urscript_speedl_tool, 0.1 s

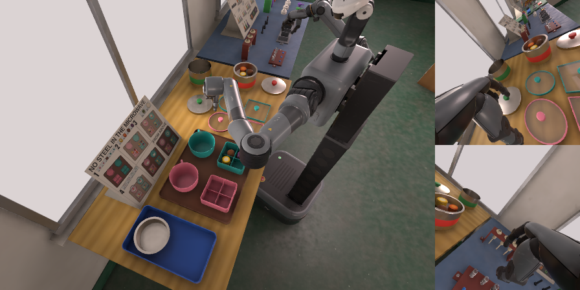R 417 791 1362, -23 97 9, -91 -25 33, 26, tips 17 17 123, 26 76 125, 6 43 74, -13 41 66. L -28 844 824, 0 100 0, 20 0 -98, 53, tips 17 1 124, 28 -93 125, 6 -43 75, -13 -40 67. Base. Camera 1026, -1 83 56, 100 1 0

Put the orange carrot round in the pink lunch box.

speedl(in_tool([0.000, 0.000, 0.000, 0.00, 0.00, 0.00]), a=5) # right
rq_move(186) # right
set_thumb([0.000, 0.000, 0.000]) # right
set_index([0.000, 0.000, 0.000]) # right
set_middle([0.000, 0.000, 0.000]) # right
set_ring([0.000, 0.000, 0.000]) # right
speedl(in_tool([0.060, -0.083, 0.001, -0.04, 0.00, 0.27]), a=5) # left
rq_move(115) # left
set_thumb([0.000, 0.000, 0.000]) # left
set_index([0.000, 0.000, 0.000]) # left
set_middle([0.000, 0.000, 0.000]) # left
set_ring([0.000, 0.000, 0.000]) # left
set_base([0.000, 0.000, 0.00])
